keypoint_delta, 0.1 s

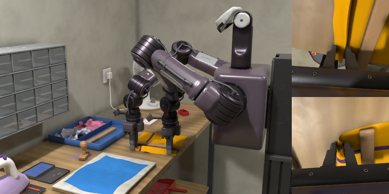R -58 569 1395, 0 100 -1, 42 0 91, 16. L 97 570 1342, 0 100 0, 27 0 96, 18. Base. Camera 1405, 0 24 97, 100 1 0

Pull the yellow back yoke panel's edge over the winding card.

R499500498502499504497499494 L500500498498499493501499505 B500500500
